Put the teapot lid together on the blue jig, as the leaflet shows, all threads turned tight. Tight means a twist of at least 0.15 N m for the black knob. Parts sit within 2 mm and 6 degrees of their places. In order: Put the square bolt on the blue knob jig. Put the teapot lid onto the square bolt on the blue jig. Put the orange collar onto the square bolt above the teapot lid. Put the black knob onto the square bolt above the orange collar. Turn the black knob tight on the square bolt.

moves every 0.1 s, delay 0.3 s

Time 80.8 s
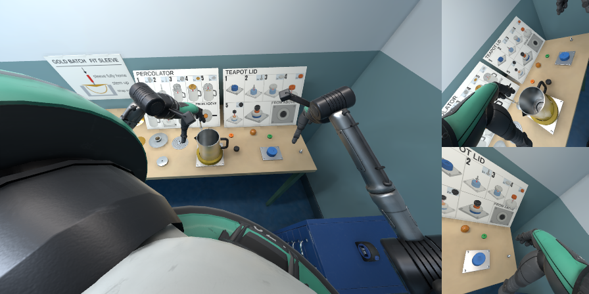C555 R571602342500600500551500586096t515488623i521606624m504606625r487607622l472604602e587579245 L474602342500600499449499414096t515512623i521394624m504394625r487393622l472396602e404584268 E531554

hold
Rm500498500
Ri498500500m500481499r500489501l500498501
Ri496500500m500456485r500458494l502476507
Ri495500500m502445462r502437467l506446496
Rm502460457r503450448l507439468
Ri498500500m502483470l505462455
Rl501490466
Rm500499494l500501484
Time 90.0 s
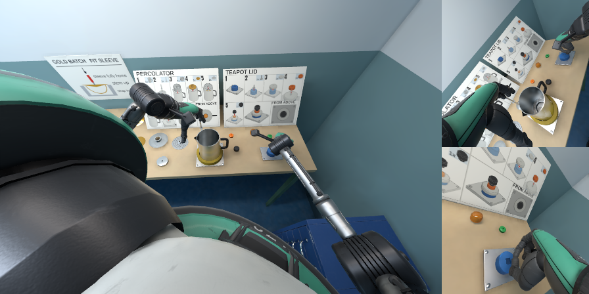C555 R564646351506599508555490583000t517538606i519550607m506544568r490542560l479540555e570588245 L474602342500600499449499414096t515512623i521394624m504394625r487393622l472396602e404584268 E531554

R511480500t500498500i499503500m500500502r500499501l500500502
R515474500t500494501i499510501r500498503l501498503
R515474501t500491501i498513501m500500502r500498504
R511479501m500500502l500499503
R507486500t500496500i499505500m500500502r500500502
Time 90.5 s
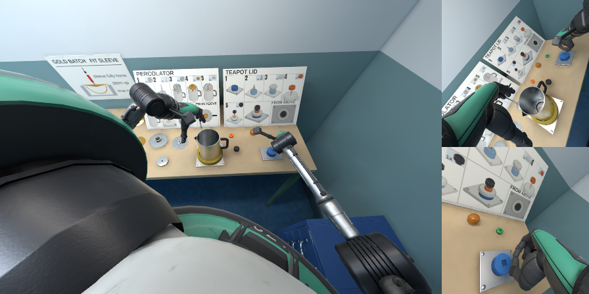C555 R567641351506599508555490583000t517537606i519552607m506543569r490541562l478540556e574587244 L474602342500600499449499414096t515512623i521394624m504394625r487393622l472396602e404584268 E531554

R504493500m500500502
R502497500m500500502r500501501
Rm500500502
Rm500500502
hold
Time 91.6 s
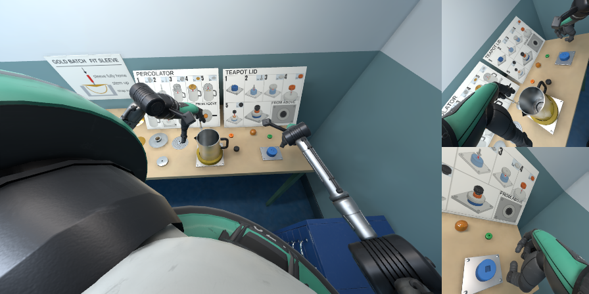C555 R571633352506599508555490583010t517529607i517565608m506543574r490540566l478539559e578585245 L474602342500600499449499414096t515512623i521394624m504394625r487393622l472396602e404584268 E531554

Re519473512
Re516472512
Re513471513
Re510470514
Re507470514
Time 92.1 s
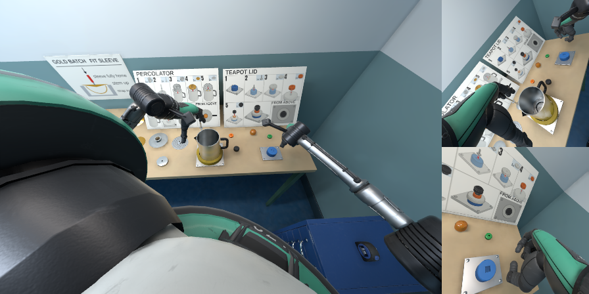C555 R571633352506599509555490583010t517529607i517565608m506543574r490540566l478539559e589573250 L474602342500600499449499414096t515512623i521394624m504394625r487393622l472396602e404584268 E531554

Re504469514
Re501469515
Re498469515
Re495469515
Re491469516
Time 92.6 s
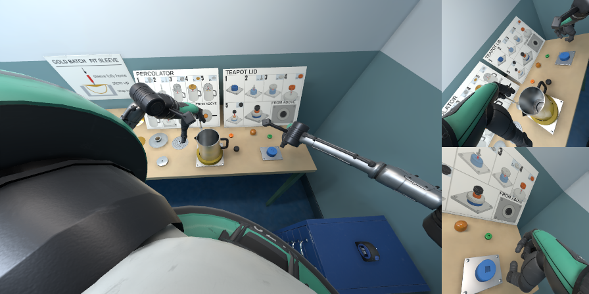C555 R571633352506599509555490583010t517529607i517565608m506543574r490540566l478539559e594553259 L474602342500600499449499414096t515512623i521394624m504394625r487393622l472396602e404584268 E531554

R500498500e489471515 L500500501
R501491497499507500500e492477510 L501499508
R502483492499514501500e498484504 L502498518
R503473487499518502500e505484498 L504497529
R504464484499519502500e508479495 L505495538
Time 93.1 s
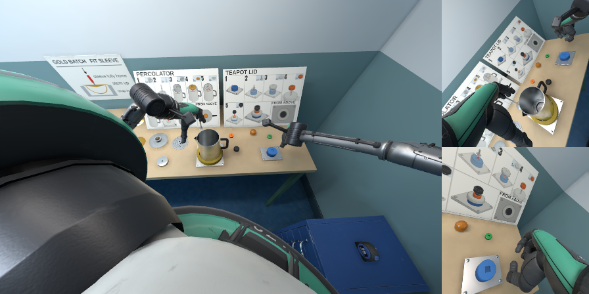C555 R571633352505599509555490583010t517529607i517565608m506543574r490540566l478539559e591540265 L474602342500600499449499414096t515512623i521394624m504394625r487393622l472396602e404584268 E531554

R505463480499518501500 L506495541
R506465476499518501500 L506495541501500499500
R509472469499519501500 L505496536
R511480464499519502500 L503496529
R512487461498518502500e516489484 L503497520
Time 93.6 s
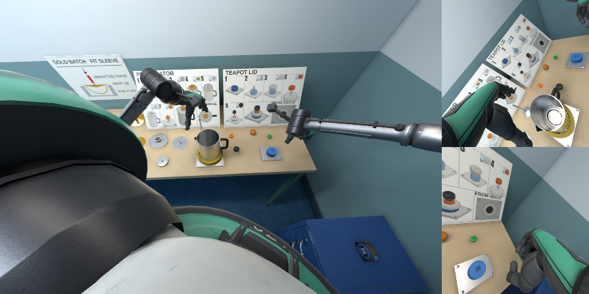C555 R573618344505600507578492562010t517529607i517565608m506543574r490540566l478539559e594530264 L476601359499600499449498414096t515512623i521394624m504394625r487393622l472396602e407583284 E531554

R513491459498518502500e515491484 L502498513
R512493458499519501500e516494484 L501499507
R512493458499519501500
R513494458498518502500 L500500500
R514492459498518502500
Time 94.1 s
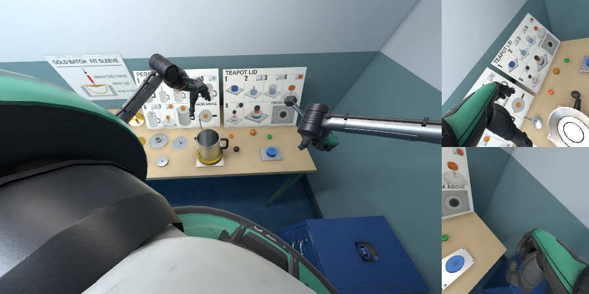C555 R579608325504600504595495531010t517529607i517565608m506543574r490540566l478539559e602523256 L478600373500600499449499414096t515512623i521394624m504394625r487393622l472396602e411581295 E531554

R513493459498519501500
R513493459499519501500e514498477 Le500500500
R511494465499518502500e512498478
R509495472499518502500e509502483
R506497479499516501500e505503490
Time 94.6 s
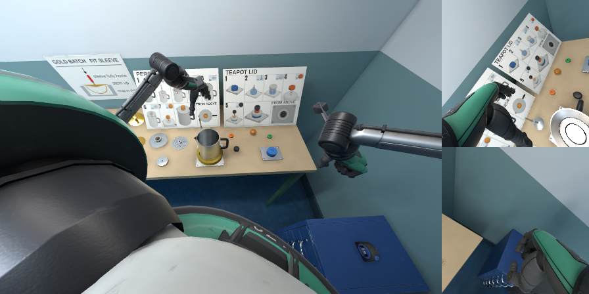C555 R586604302502600502600498497010t517529607i517565608m506543574r490540566l478539559e611522245 L478599374500600500449500414096t515512623i521394624m504394625r487393622l472396602e412581295 E531554

R504497487499512501500
R503500493499508501500
R501500497
hold
hold
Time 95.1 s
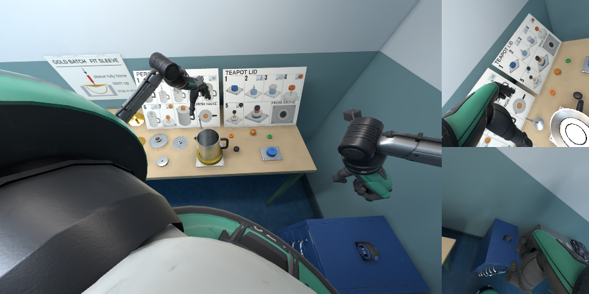C555 R590602289500600501595500468010t517529607i517565608m506543574r490540566l478539559e615522237 L478600374500600500449500414096t515512623i521394624m504394625r487393622l472396602e412581295 E531554

E501499
E515494
E543483
E577469
E607457
E625449
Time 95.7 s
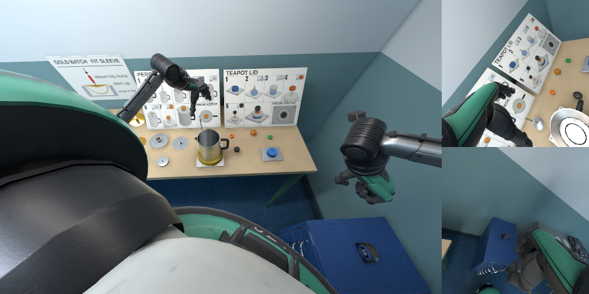C554 R592602285500600500592500462010t517529607i517565608m506543574r490540566l478539559e615523232 L482600374500600500446500416096t515512623i521394624m504394625r487393622l472396602e414581298 E533553

E627448
E613454
E585466
hold
hold
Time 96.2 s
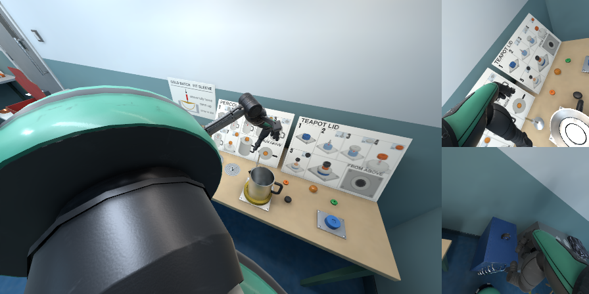C540 R606607222500600500556500417010t517529607i517565608m506543574r490540566l478539559e596527165 L563605357500600500409500459096t515512623i521394624m504394625r487393622l472396602e464586332 E566540

hold
hold
hold
hold
hold
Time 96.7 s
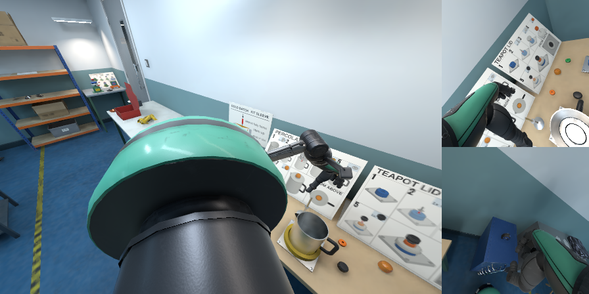C535 R601609197500600500536500407010t517529607i517565608m506543574r490540566l478539559e579529145 L591606339500600500402500481096t515512623i521394624m504394625r487393622l472396602e488587336 E579535

E496501
E478508
E448521
E414535
E386546
E373552
E375551
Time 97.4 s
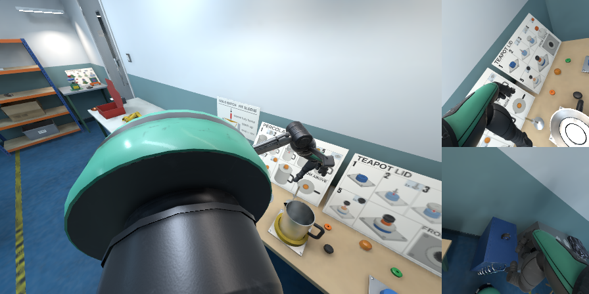C538 R604608210500600500547500412010t517529607i517565608m506543574r490540566l478539559e589528155 L576605350500600500405500469096t515512623i521394624m504394625r487393622l472396602e475586334 E572537

E394543
E426530
hold
hold
hold
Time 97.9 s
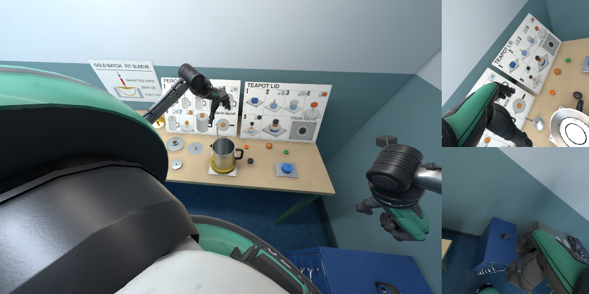C553 R595603279500600500590500456010t517529607i517565608m506543574r490540566l478539559e615523225 L491600375500600500441500419096t515512623i521394624m504394625r487393622l472396602e418581303 E536552

hold
hold
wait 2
R504500489500506500500 L490496497500493500500
R508500477500511500500 L478493494500486500500
R513501464500512500500 L466489489500484500500
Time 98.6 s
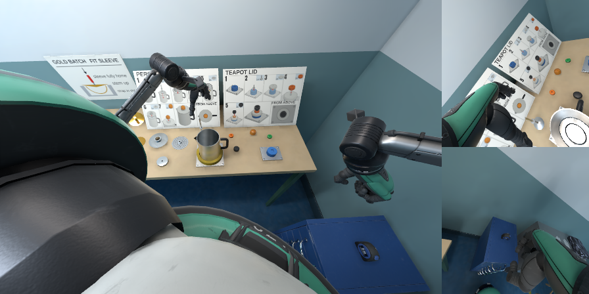C555 R591602288500600500594500465010t517529607i517565608m506543574r490540566l478539559e615522236 L478600374500600500449500414096t515512623i521394624m504394625r487393622l472396602e412581295 E531554

R516501455500512500500 L458487486500484500500
R517501452500512500500 L454485485500484500500
R518502452499512500500e508502453 L454485486500484501500e495501485
R518502453499512500500 L454486487499483501500e496504479
R517502453499512500500 L453487486499483500500e498504478
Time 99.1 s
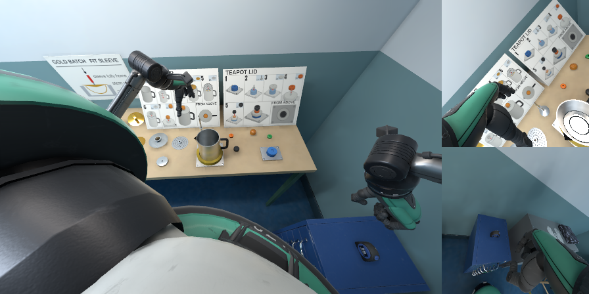C555 R597603271500600501585501447010t517529607i517565608m506543574r490540566l478539559e620524224 L462595369501600500472501404096t515512623i521394624m504394625r487393622l472396602e407582287 E531554

R518501453499512500500 L453485486499484500500
R517503452499512500500 L453489484499484501500
R517501452499512499500 L454491481499484501500
R517501454500512499500 L455494478499483501500
R515501460500512500500e478512452 L455497477500483501500
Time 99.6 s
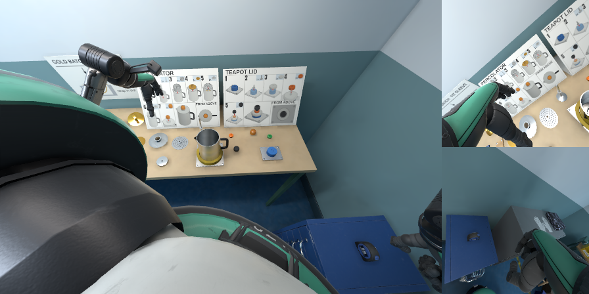C555 R606604245499600500571501430010t517529607i517565608m506543574r490540566l478539559e621527194 L437587362501600500503500400096t515512623i521394624m504394625r487393622l472396602e405584274 E531554

R512501468499512500500 L456499475500484501500
R509501477499510499500 L456501475499484500500
R506501486499508499500 L457501475499483500500
R503500493 L457501475499483500500
R501500498500502500500 L457501475499484501500
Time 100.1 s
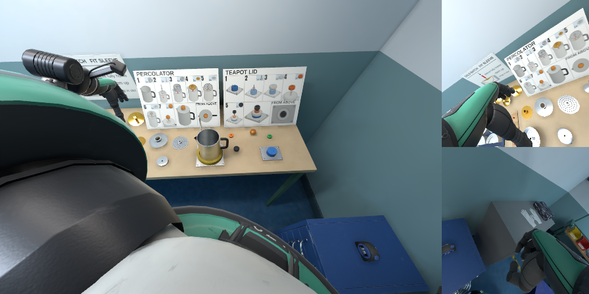C555 R614604224499600501554501416010t517529607i517565608m506543574r490540566l478539559e610534167 L413584350500600501533501406096t515512623i521394624m504394625r487393622l472396602e407587261 E531554

L456501474499484501500e502499482
L458500474499484500500
R500499500 L464500478499484500500
L471500483500484500500
L480500489500486501500
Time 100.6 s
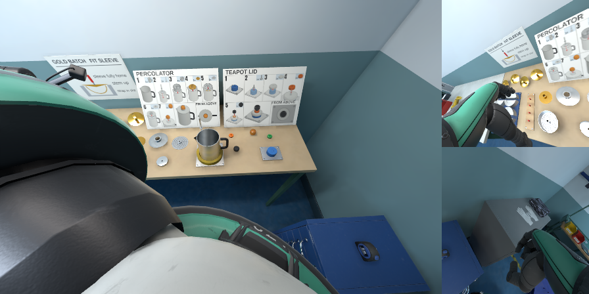C555 R615604221500600500548500412010t517529607i517565608m506543574r490540566l478539559e607535163 L389584335500600500561500420096t515512623i521394624m504394625r487393622l472396602e411588250 E531554

L487500493499489501500
L493500496499494500500
L497500499500497500500
hold
hold
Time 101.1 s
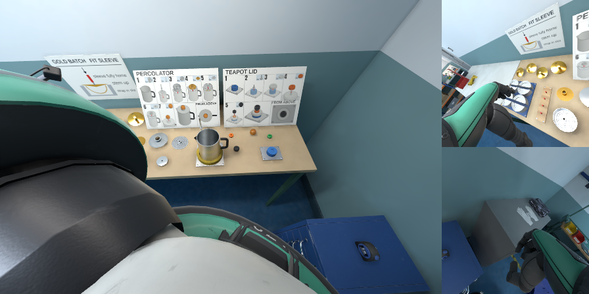C555 R615604221500600500548500413010t517529607i517565608m506543574r490540566l478539559e607535163 L377584328500600500578500438096t515512623i521394624m504394625r487393622l472396602e411588248 E531554

hold
R499499509500492500500 L511500505500501500500
R497499519500484500500 L523502510500502500500
R494499529500481500500 L536503517500502500500
R493498535500482500500 L544503522500502500500
R493498539500482500500 L548503524500502500500e496500517
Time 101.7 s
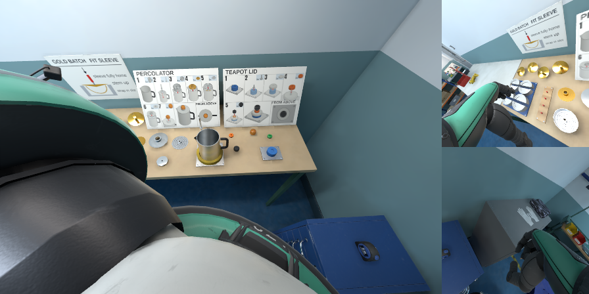C555 R615604224500600500555500417010t517529607i517565608m506543574r490540566l478539559e610534166 L379584330500600500579500438096t515512623i521394624m504394625r487393622l472396602e412589249 E531554

R493498540500481500500 L549504523499503500500e494498520
R493498539500481500500 L548504522e496499524
R493498538500481500500 L548504522500502499500e498500529
R493498539501481500500 L548503523500502499500e499500533
R492498539501482500500 L548503523500503499500e487488535
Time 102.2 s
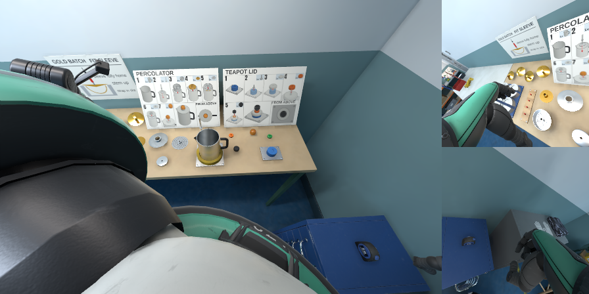C555 R611603241500600500579500438010t517529607i517565608m506543574r490540566l478539559e617532181 L401586340499600500576500435096t515512623i521394624m504394625r487393622l472396602e410589256 E531554

R492497539501482500500 L549502524500503499500e468466538
R492497538500481500500 L549503523500503499500e466455544
R490498537500481500500 L548503522e479457550
R487499537501481500500 L549504522500502498500e495465552
R485499536501482500500 L549503522500503498500e508473550
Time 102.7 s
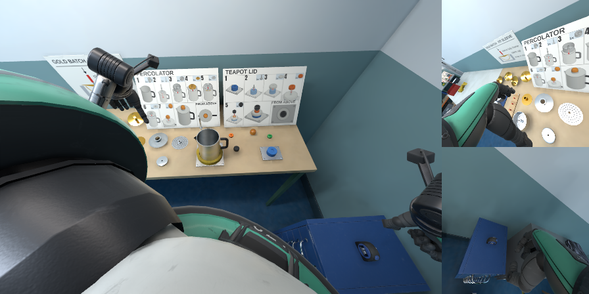C555 R607602262500600500595500469010t517529607i517565608m506543574r490540566l478539559e621529199 L428588352499600500574500432096t515512623i521394624m504394625r487393622l472396602e403582275 E531554

R484499534501482500500 L547502522e516480546
R482499533501482500500e496494526 L540502519500502499500e520487537
R481499533500482500500 L533501515500503499500e520493527
R480499533500481500500 L525500511e515497518
R479500533501481501500 L517501507500502498500e510499511
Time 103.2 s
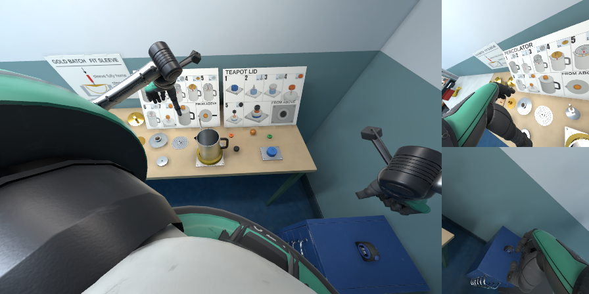C555 R600602282500600499600500504010t517529607i517565608m506543574r490540566l478539559e621527215 L453591364499600500571501430096t515512623i521394624m504394625r487393622l472396602e402564302 E531554

R480500534501482501500 L509500504
R481499533501482500500 L505499502
R483500529501481500500
R486500523501481500500
R491499516501484500500e498497504
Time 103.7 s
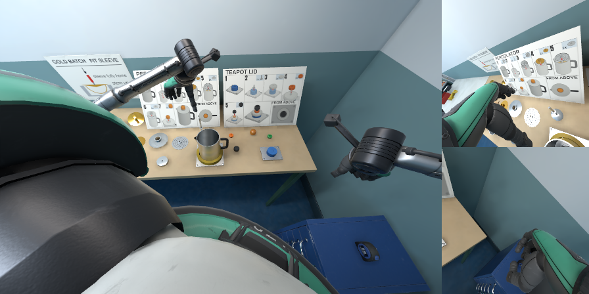C555 R590602301500600499592500538010t517529607i517565608m506543574r490540566l478539559e618525230 L465592369499600500569500428096t515512623i521394624m504394625r487393622l472396602e409562312 E531554

R495499510500488500500e499495502
R497499505500493501500
R498500502500497501500 L500500500
R500499501501499500500
hold
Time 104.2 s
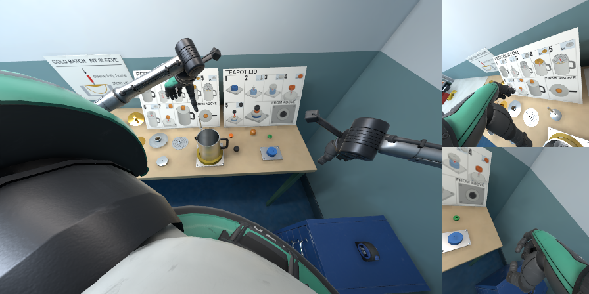C555 R583602313500600499575500566010t517529607i517565608m506543574r490540566l478539559e616524235 L465592369500600500569500428096t515512623i521394624m504394625r487393622l472396602e410563312 E531554

R500500499
hold
hold
B499501500
B497504500
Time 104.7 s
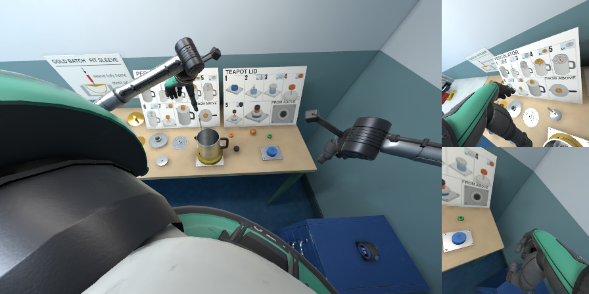C555 R583602313500600500574500567010t517529607i517565608m506543574r490540566l478539559e616524235 L465592369500600500569500428096t515512623i521394624m504394625r487393622l472396602e410562312 E531554

B495508500
B493511500
B491514500
B488518500
B486521500
B485523501
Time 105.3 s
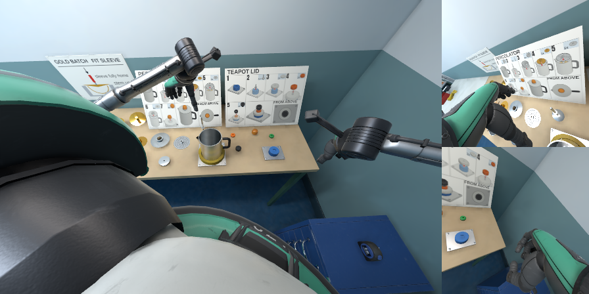C555 R582602313500600500574500567010t517529607i517565608m506543574r490540566l478539559e615524235 L465592369500600500569500428096t515512623i521394624m504394625r487393622l472396602e409562312 E531554

B483526501
B481529500
B479532500
B478534500
B476535500
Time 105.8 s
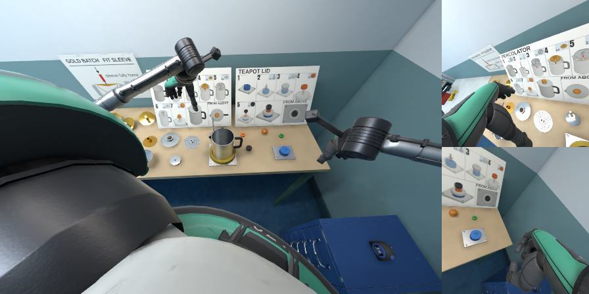C555 R582602313500600500574500567010t517529607i517565608m506543574r490540566l478539559e616524235 L465592369500600500569500428096t515512623i521394624m504394625r487393622l472396602e409562312 E531554

B475537501
B475539501
B474540500
B473541500
B472542501
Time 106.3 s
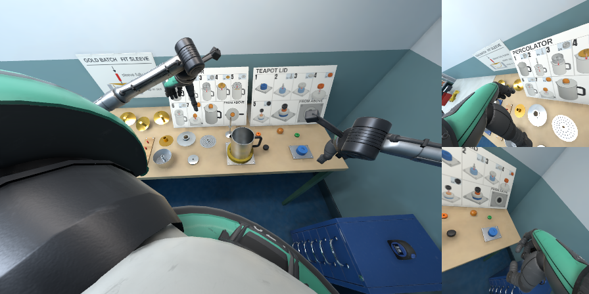C555 R582602313500600500574500567010t517529607i517565608m506543574r490540566l478539559e616524235 L465592369500600500569500428096t515512623i521394624m504394625r487393622l472396602e410562312 E531554

B472542501
B472542500
B472542500
B473542501
B473541501
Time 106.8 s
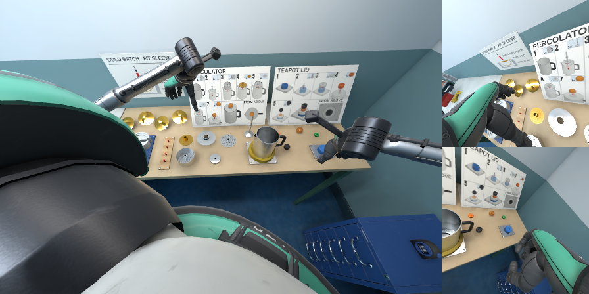C555 R583602313500600500574500567010t517529607i517565608m506543574r490540566l478539559e616524234 L465592369500600500569500428096t515512623i521394624m504394625r487393622l472396602e410562312 E531554

B473540500
B474539500
B476537501
B477536501
B477534500
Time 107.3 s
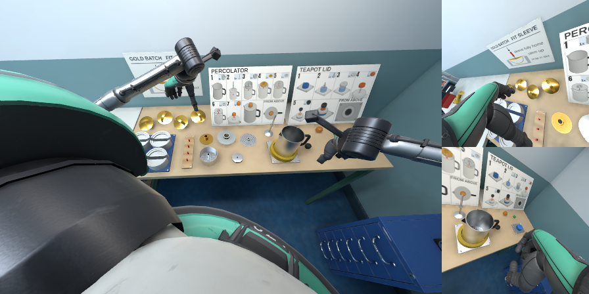C555 R583602313500600500574500567010t517529607i517565608m506543574r490540566l478539559e614524234 L465592369500600500569500428096t515512623i521394624m504394625r487393622l472396602e407562312 E531554

B479532500
B481529500
B482527500
B484524501
B486521501
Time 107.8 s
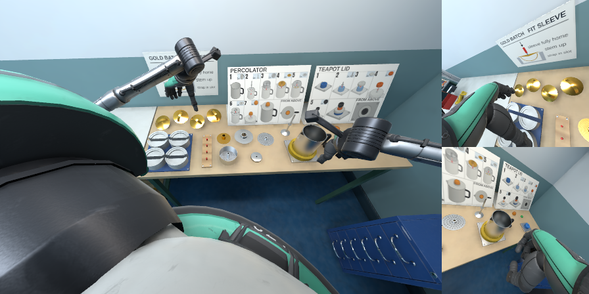C555 R583602313500600500574500567010t517529607i517565608m506543574r490540566l478539559e616524235 L465592369500600500569500428096t515512623i521394624m504394625r487393622l472396602e410562312 E531554

B488518500
B490515500
B492512500
B494509500
B497505500
